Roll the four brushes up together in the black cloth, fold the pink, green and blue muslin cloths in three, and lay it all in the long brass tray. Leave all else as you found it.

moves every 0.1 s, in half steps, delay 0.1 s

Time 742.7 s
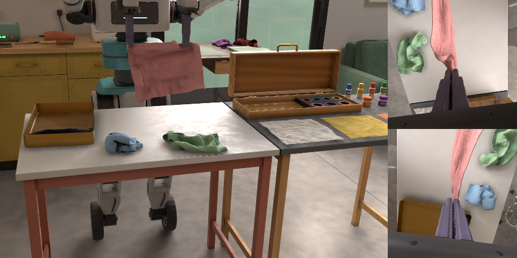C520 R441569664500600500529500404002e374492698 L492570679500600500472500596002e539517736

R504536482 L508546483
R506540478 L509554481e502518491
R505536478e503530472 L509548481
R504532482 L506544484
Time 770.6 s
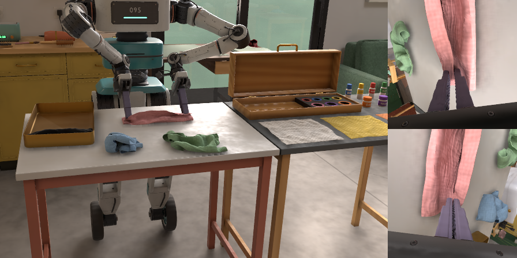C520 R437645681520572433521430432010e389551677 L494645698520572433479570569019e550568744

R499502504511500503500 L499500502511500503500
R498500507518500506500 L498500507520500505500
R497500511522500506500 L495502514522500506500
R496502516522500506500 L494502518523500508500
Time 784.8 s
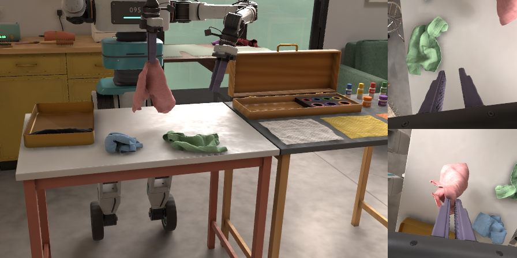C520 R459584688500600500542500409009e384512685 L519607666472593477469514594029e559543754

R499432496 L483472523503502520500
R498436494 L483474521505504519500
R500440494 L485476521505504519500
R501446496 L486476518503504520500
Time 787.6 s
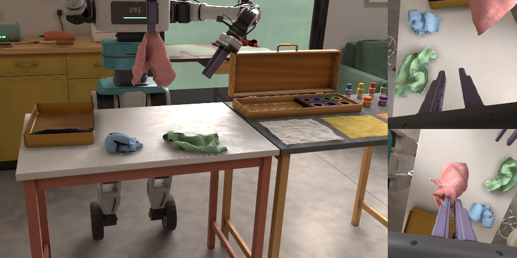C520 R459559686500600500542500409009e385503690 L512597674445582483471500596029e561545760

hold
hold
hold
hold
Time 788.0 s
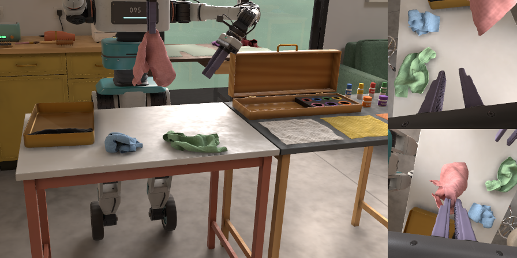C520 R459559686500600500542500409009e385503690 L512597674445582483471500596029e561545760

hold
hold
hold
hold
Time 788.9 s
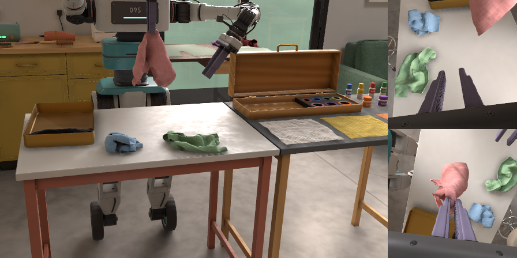C520 R459559686500600500542500409009e385503690 L512596674445582483470499595029e561545760

R488496487500518500500 L484486496522476513500
R488496487500516500500 L484486496520474513500
R488496487500516500500 L485488498521474515500
R488496487500518500500 L487488497521474515500
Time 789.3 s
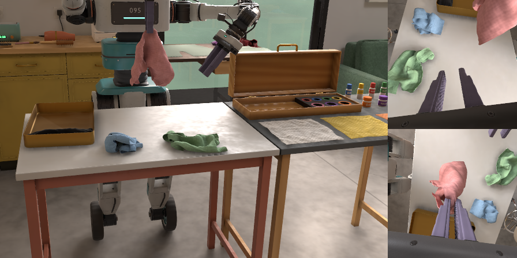C520 R456558683500600500528500404009e382503690 L509593674439578485452478585029e560544758

R486496485500516500500 L484488496521474515500
R485496483500516500500 L482486496520474513500
R485494483500516500500 L483486498522476513500
R485494481500516500500 L483486498521476515500
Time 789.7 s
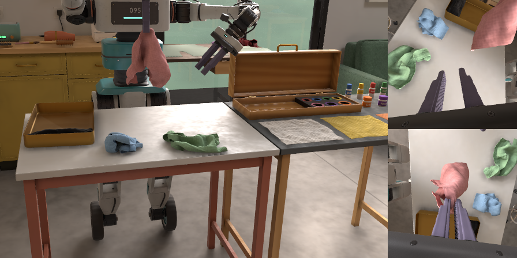C520 R453557680500600500516500401009e380502690 L505590673434573485440459569029e560544758

R485494481500516500500 L484488496521474515500
R485494481500518500500 L483488498521474515500
R483494482500518500500 L483488498520474513500
R483494482500516500500 L483488498520474513500
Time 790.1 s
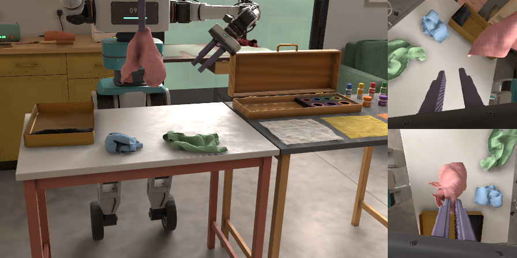C520 R450556676500600500504500400009e377502690 L502588673429569483434445551029e560544759

R485494481500516500500 L483488498521476515500e502490506
R484494479500516500500 L483488498521476515500e502490508
R482494480500516500500 L483488498522474513500e502496508
R483494482500516500500 L481490499522474513500
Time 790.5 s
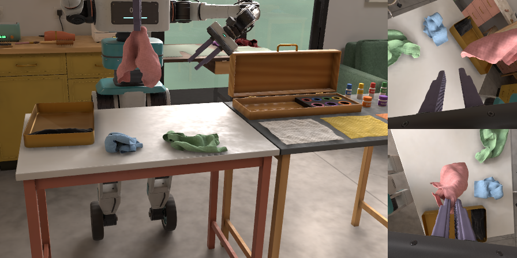C520 R446555672501600500491500400009e374502690 L498585672426564480433431527029e561542760

R483494482501516502500 L481488499521476515500
R483494482501516502500 L483488498521476515500
R485496481498518501500 L483490498520474513500
R485494481498518501500e488492503 L481488499520474513500
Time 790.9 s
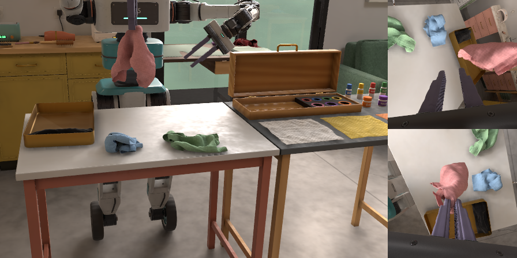C520 R443553668500600500479500402009e372502690 L494583672424560475438422502029e562542762

R483494482500516500500e490492503 L481488499521474515500
R485494481500516500500 L481490499521476515500
R487496483500516500500 L481492499523480515500
R486494485500516500500 L481490499525484516500
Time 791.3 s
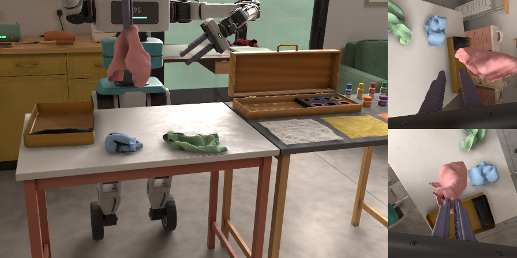C520 R439552664500600500466500406009e371501691 L490580672423556470449417478029e562541764

R486494485500516500500 L479490499525486518500
R486496485500516500500 L479490499525486518500
R488496485500516500500 L481490499527484518500
R488496487500516500500 L481490499527484518500e498508494
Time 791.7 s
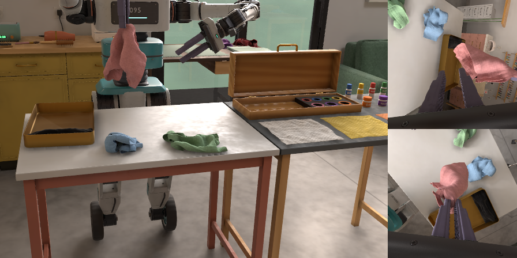C520 R436551660500600500455500411009e369501691 L485578671419551471464418456029e562541763

R491496488500516500500 L480490501525486518500e501520498
R491496490500516500500 L478490502525486518500e502522499
R495500495500510500500 L480490501525486518500e499514498
R498502499 L480492501525486518500e499516498
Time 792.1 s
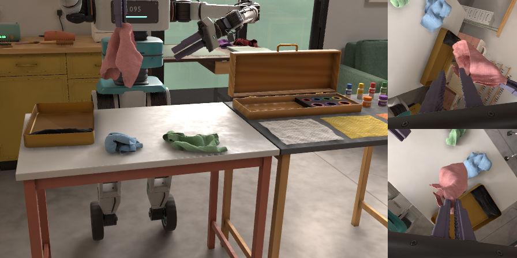C520 R434550658500600500444500417009e368500691 L481576672416546472480425437029e562545762

L479488499525484518500e502518501
L478490502525484518500e501516502
L478492502525486518500e499516502
Re499502498 L478492502526486520500e501518502
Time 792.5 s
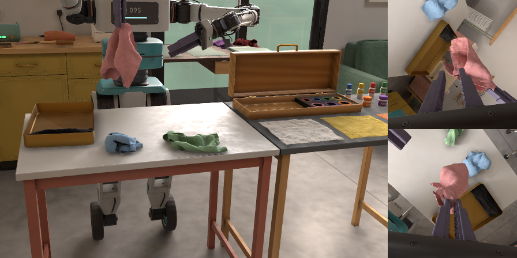C520 R434550658500600500444500417009e369501691 L476574672413540470498438422029e562549762

L478490502525486518500e501510504
L478490502525484518500e502510506
L478492502525484518500e502514506
L478492502525486518500e498518501
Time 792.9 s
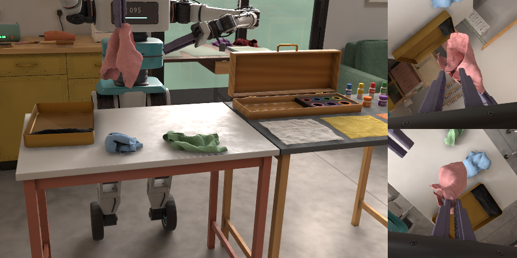C520 R434550658500600500444500417009e369501691 L471572672412534468516456412029e562551763

L478492502525486518500e498518501
L476492502525486518500
L476492504525484518500
L476490502525484518500e502510506
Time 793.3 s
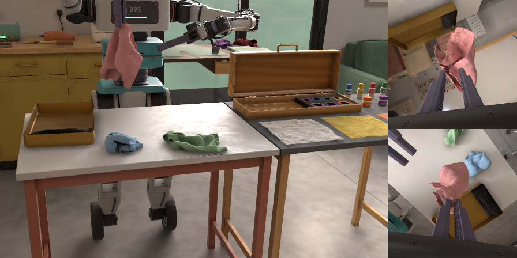C520 R434550658500600500444500417009e368500691 L465570673411528463532480407029e562553763

L476492504525486518500e501508502
L478494504525488516500
L488494501515492510500
hold
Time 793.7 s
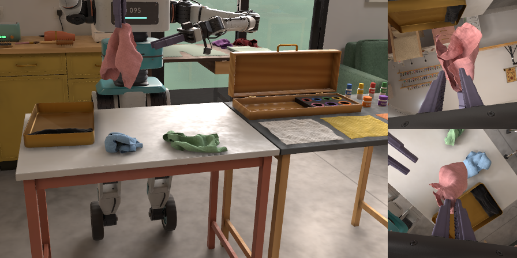C520 R434550658500600500444500417009e369501691 L461568673412525460541499409029e562554763

L500500500
L500500500500500500500
hold
hold
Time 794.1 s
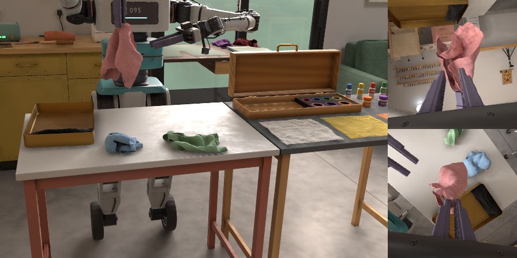C520 R434550658500600500444500417009e369501691 L461568673412524459542500409029e562554763

hold
hold
hold
hold
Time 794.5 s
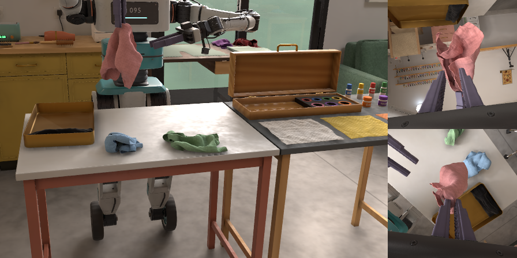C520 R434550658500600500444500417009e368501691 L461568673412524459542500409029e562554763

hold
hold
L486504495500490500500
L473506491500482500497
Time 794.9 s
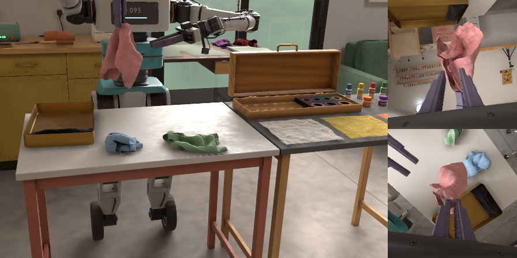C520 R434550658500600500444500417009e368501691 L460569673413524457545500410029e562553763

L467504492498478501500
L469504492499478502500
L471504493501480502500
L472502495501484502500
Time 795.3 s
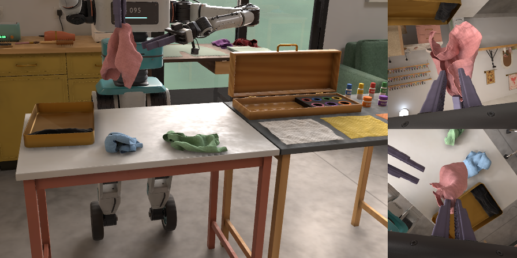C520 R434550658500600500444500417009e369501691 L453570671421523444558500419026e561542759

L477504492500488500500
L479508485e474452464
L480510480500498500500
L480510478
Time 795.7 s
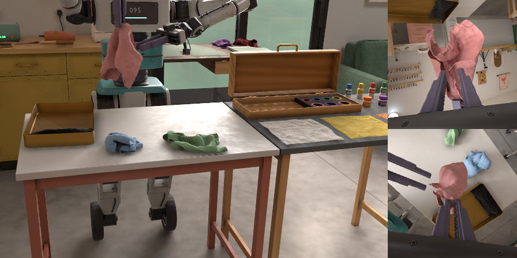C520 R434550658500600500444500417009e369501691 L447571668424522439562500422026e555530752

L481506482
L486504487
L494502493
hold
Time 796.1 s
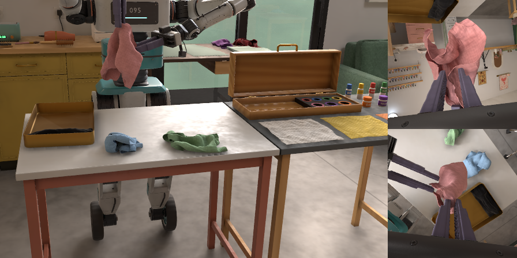C520 R434550658500600500444500417009e369501691 L444572665424522439562500422026e553530747

hold
L500500500500500500492
hold
hold
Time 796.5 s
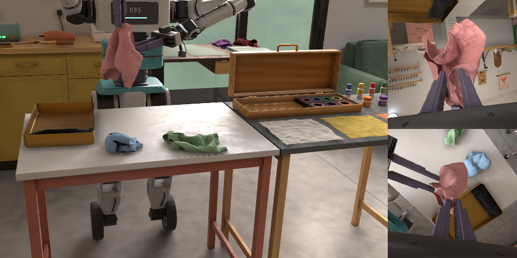C520 R434550658500600500444500417009e368501691 L444572665424522439563500422026e553529747

hold
hold
hold
L500500500500500500492
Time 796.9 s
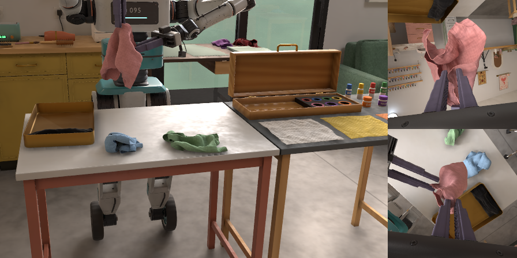C520 R434550658500600500444500417009e368501691 L444572665424522439563500422009e553530747

hold
L500500500500500500495
hold
hold
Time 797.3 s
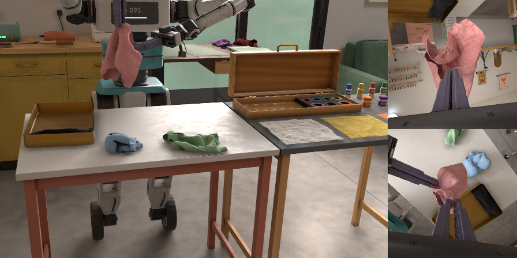C520 R434550658500600500444500417009e368501691 L444572665424522439563500422002e553530747

hold
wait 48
R494514502 L503492505503510495500
R488530501 L511484510506518490500
R487532499 L519486507507520488500
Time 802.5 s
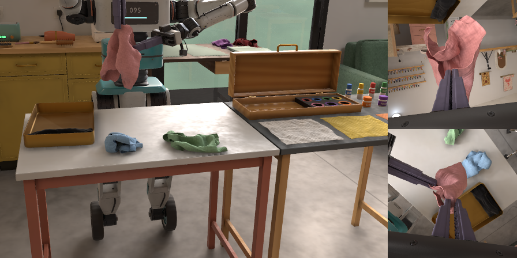C520 R433554658500600500444500417009e366502690 L445570666421526445557500418002e555534750

R490526501 L517488508507520488500
R492520500 L515490509507522488500
R492512500500500500503 L508490508507522488500
R494506500 L505492505506516490500
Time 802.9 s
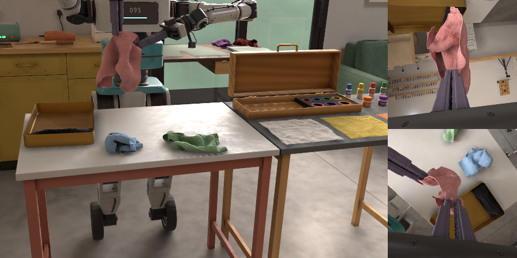C520 R431558658500600500444500417009e363503689 L449568668416537460543500410002e556541750

R496502499500500500515 L505494505504508493500
L505494503504506493500
R500500500500500500512 L505494503504506491500
R498500499 L504496501504506491500
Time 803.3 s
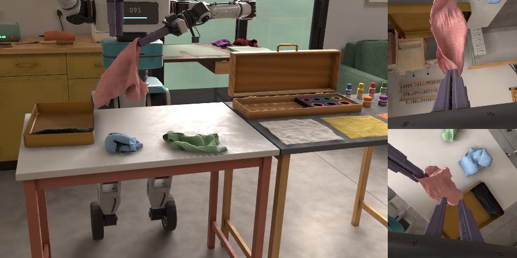C520 R430558658500600500444500417036e363504689 L450566669417543466538500407002e555539749

L504498501502506491500
R496500499499490496500e485498504 L505494503493512489500
R494500500497480490500 L507494502482520486500
R489500499497478488500 L507496502477522485500
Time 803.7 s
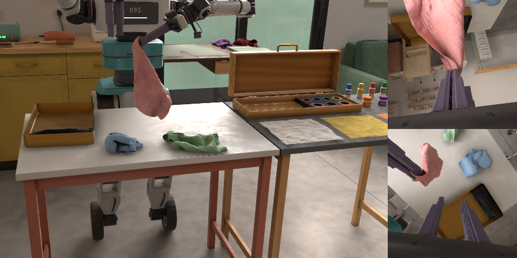C520 R429558658504600499450501413036e359504690 L451565669418549471529492404002e554537747

R484502496499478488497 L507496502477522485500
R482504496499476488500 L507494504477522485500
R481504497497476488500 L509494504477522485500
R481504497497478488500 L509496504477522483500
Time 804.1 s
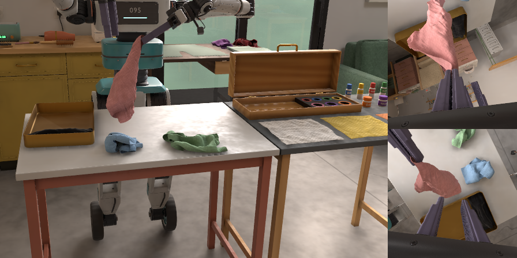C520 R425559657513599498467503406036e350508690 L453564670419553476510473404002e553538745

R481504497497478490500 L511496503477522483500
R478506495497478490500 L511494503477522485500
R478506495497476488500 L512494505477524485500
R479506497497476488500 L512494505477522485500e495488495
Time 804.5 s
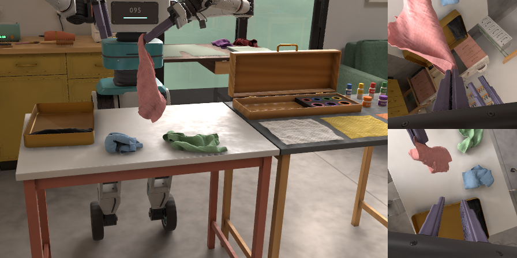C520 R421560656522598499484502401033e341512690 L455563671422559480490456411002e552537744

R481506499497478490500 L511494503477522485500
R485508500499478490497 L512494505477522485500
R487508499499478488500 L511494503477522483500
R490508501497478488500 L511496503477522483500
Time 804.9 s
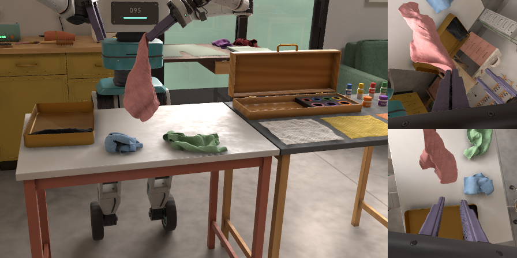C520 R417562656530595502502501400033e334518691 L458562672426565482470444423002e551535743

R492508502497478488500 L512494505477522485500
R497508503500486485500e475516509 L512494505479522485500
R499508502502494485500 L511496503479520485500
R498506501501498489500 L507498502487512491500
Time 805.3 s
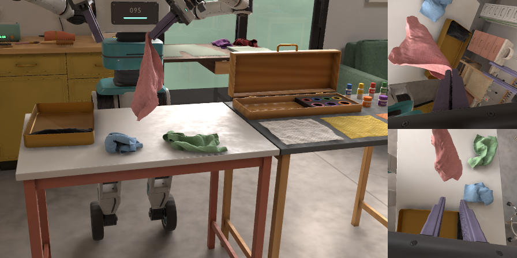C520 R416564656539592505513500401030e329522693 L460561673431570482451437440002e551534742

hold
hold
L500500500500500500500
hold
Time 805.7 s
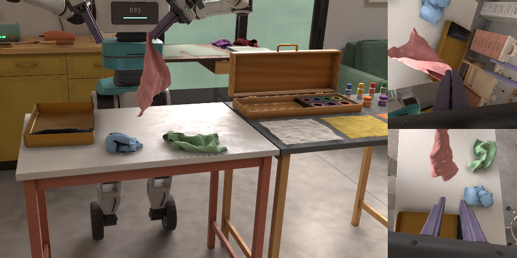C520 R416564656541591505513500401030e328523693 L461561673431570482450436442002e551534742

R501502502502500499500 L500498500498504499500
R501506502502498493500 L505498503490512492500
R501512504502498485500 L509496504480518489500
R501518504503498481500 L509496504477520485500
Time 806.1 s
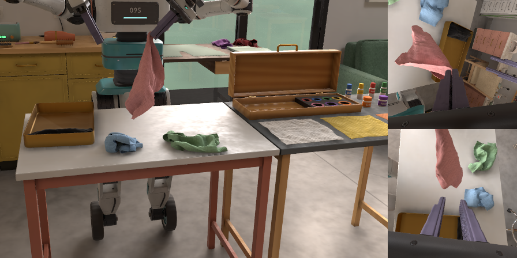C520 R416565657546589507514500401030e326525694 L462560673433572482442434451002e551533742

R502518506503498481500 L512496505477522485500
R503520505503496481500 L511496503477524485500
R505522505506496482500 L511496503479524485500e499488502
R506524507506498482500 L509496504482526486500
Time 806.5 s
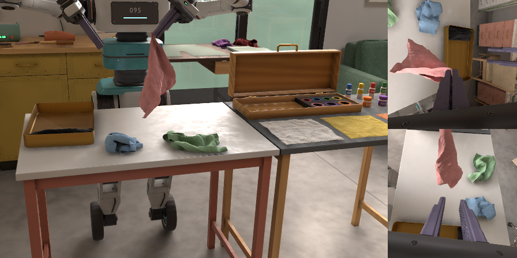C520 R417570658558581511517501401030e320532696 L464559674438576481428435474002e550532743

R506526507503498481500 L509496504486530487500
R508528508503496481500 L509498504488530487500
R510528506504496482500 L509498504488530487500
R510530508504498482500 L509496504487532489500
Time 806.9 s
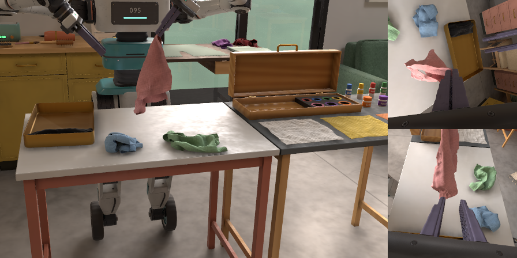C520 R419576660569571514519501402030e316538699 L466559675442581486419442498002e548531740

R511532510503498481500 L507496504487532489500
R513532509503498481500 L509498504488530487500
R513534509504498482500 L509498504488530487500
R515536509504496482500 L509496504489532489500
